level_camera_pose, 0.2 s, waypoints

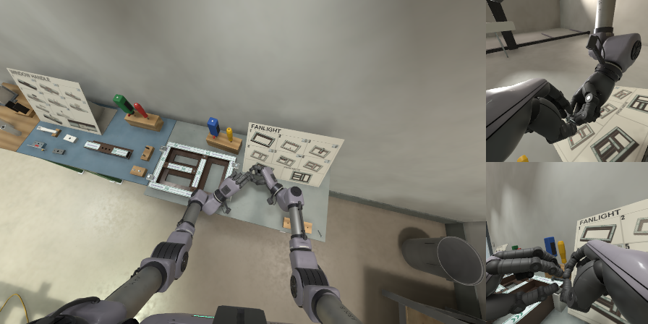R 33 824 263, -81 51 28, 2 -45 89, 0, tips 15 38 109, 21 50 110, 5 44 67, -12 42 59, -27 39 54. L 19 811 241, 66 28 70, -37 93 -2, 18, tips 15 -30 125, 22 -64 126, 5 -64 126, -11 -40 66, -27 -38 59. Base. Camera 944, 0 93 36, 100 0 0
R508706316419551528502455589000t500500500i500500500m500500500r500500500l500500500 L505703310566528570463593498018t500500500i500500500m500500500r500500500l500500500 B500500500

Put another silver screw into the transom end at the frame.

Rt501502499i500497498 L505703310566528570463593498008t500494500i499506500m500506500r500500499
